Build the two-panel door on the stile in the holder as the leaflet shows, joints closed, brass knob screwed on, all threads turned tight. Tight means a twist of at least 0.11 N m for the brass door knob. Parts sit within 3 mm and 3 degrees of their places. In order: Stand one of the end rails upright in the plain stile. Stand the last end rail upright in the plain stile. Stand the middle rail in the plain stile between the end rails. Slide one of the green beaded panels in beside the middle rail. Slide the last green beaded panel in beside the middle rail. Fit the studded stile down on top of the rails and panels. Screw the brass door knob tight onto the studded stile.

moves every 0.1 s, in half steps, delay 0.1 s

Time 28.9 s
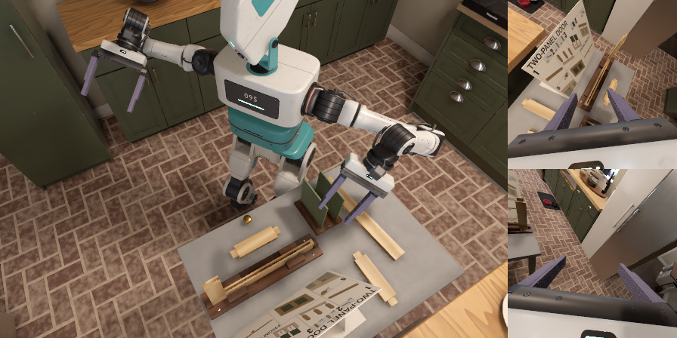C556 R381679433464553423409463517128e381697532 L549709350455584470415470544074e626699406

B500500528
R501500498 L502500499 B500500541
B500500551
L502500501 B500500560
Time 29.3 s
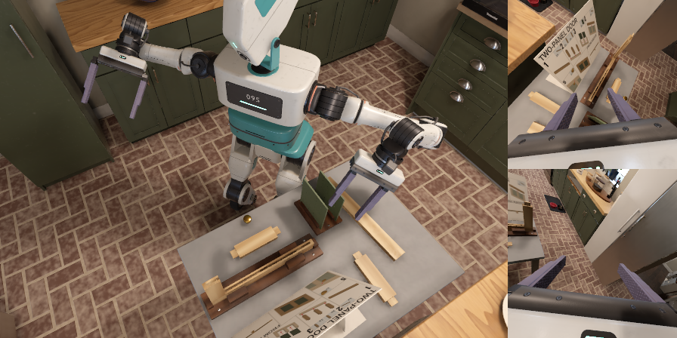C556 R385679422470553421408463510128e378696522 L559709353457584466412470537074e632699415

L502500501 B500500567
R502500499 B500500572
B500500575
B500500576
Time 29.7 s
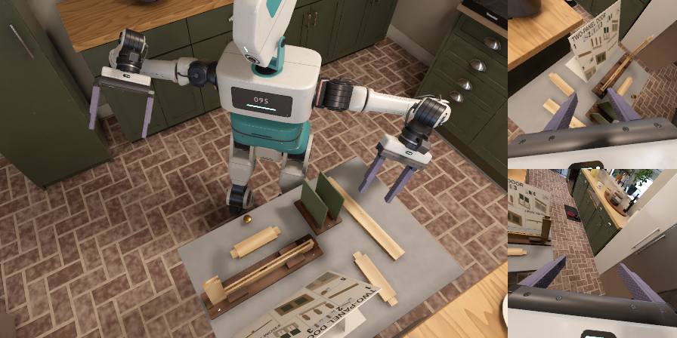C556 R399680399486553416408463491128e372696495 L583709366465584458407470519074e642700441

B500500574
B500500570
B500500564
B500500556
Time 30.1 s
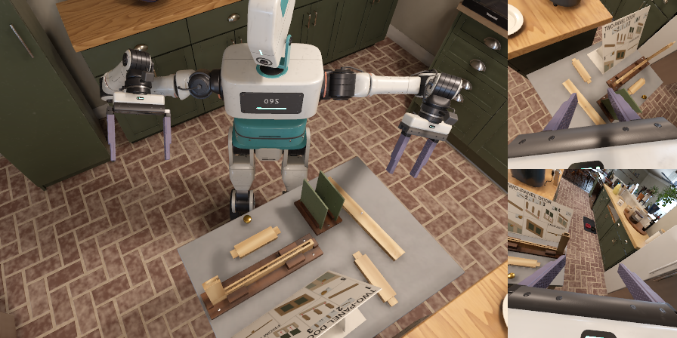C556 R421680376505553416412463471128e372696464 L607709385475584451405470497074e648700471

B500500547
R498500501 L499500498 B500500536
B500500523
L498500499 B500500510
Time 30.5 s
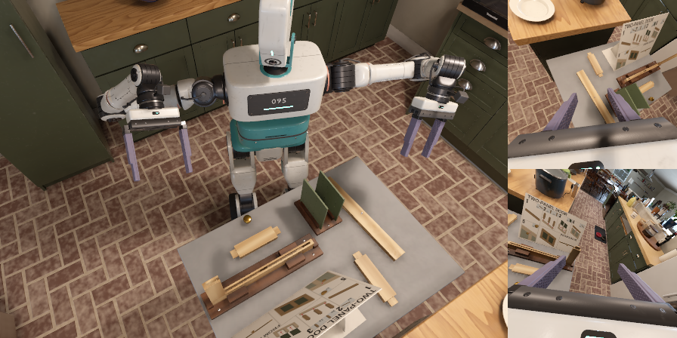C556 R437680364518553417417463458128e376696443 L620709400482584448406470483074e648700492

R496498501 L498500499
hold
R500500500
hold
